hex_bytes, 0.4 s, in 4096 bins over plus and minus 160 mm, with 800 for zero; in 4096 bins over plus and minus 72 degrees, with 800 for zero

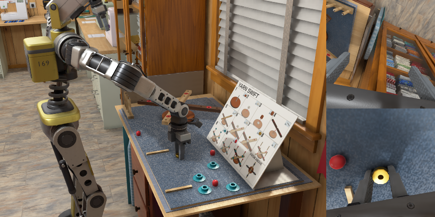R 49 758 1302, 0 100 0, 44 0 -90, 28. L -335 341 2002, 23 97 11, -43 0 90, 110. Base. Camera 778, -1 39 92, 100 2 0

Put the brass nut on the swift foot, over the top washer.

83479C678800800800FFF800800800800800800000800800800
